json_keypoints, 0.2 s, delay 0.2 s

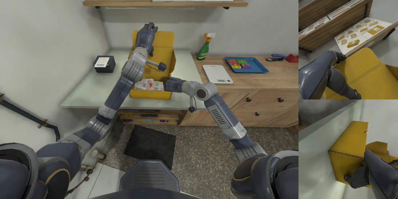R 565 -113 45, 82 0 -57, 1 100 2, 3, tips 12 37 123, 18 55 125, 3 55 125, -12 56 122, -28 51 109. L 642 -6 262, 85 -23 -47, -46 12 -88, 96, tips 16 12 123, 21 -106 124, 4 -106 126, -13 -106 121, -27 -102 104. Base. Camera 104 2 506, 60 1 -80, 2 -100 0
{"right": {"points": [466.3, -113.5, 114.3, 564.4, -124.6, 45.1, 564.6, -101.2, 45.6], "thumb": [12.2, 36.9, 123.4], "index": [18.3, 55.0, 125.2], "middle": [2.8, 55.4, 125.2], "ring": [-12.3, 55.6, 122.0], "little": [-27.7, 51.2, 109.2]}, "left": {"points": [540.3, 21.7, 318.4, 616.1, 1.0, 210.8, 668.9, -12.9, 313.1], "thumb": [15.7, 12.2, 122.9], "index": [21.0, -105.5, 124.1], "middle": [3.8, -106.0, 125.7], "ring": [-12.7, -106.5, 121.2], "little": [-27.3, -101.8, 103.6]}, "base": [0.0, 0.0, 0.000]}

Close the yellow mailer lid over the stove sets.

{"right": {"points": [467.4, -114.0, 99.8, 565.7, -123.3, 30.8, 565.7, -103.3, 31.1], "thumb": [19.4, 68.7, 107.7], "index": [19.3, 36.5, 117.3], "middle": [4.3, 45.3, 120.3], "ring": [-11.6, 50.3, 119.9], "little": [-27.0, 51.1, 109.1]}, "left": {"points": [542.0, 21.9, 313.6, 617.8, 1.5, 205.9, 670.6, -12.7, 308.2], "thumb": [15.8, 11.9, 122.8], "index": [21.0, -105.7, 124.1], "middle": [3.8, -106.2, 125.6], "ring": [-12.6, -106.1, 121.3], "little": [-27.9, -104.7, 101.8]}, "base": [0.2, 0.0, 0.000]}
